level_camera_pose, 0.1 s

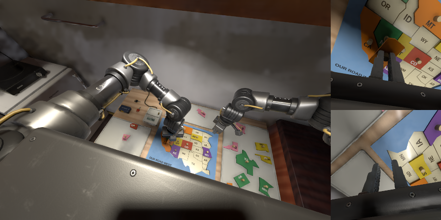R 314 643 276, 0 100 0, -69 0 -72, 24. L 39 643 226, 0 100 0, 100 0 1, 10. Base. Camera 727, 0 83 56, 100 0 0
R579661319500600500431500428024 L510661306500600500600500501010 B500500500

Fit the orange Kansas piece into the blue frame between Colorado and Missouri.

R597661314500600500431500428024 L522661303500600500591500458000
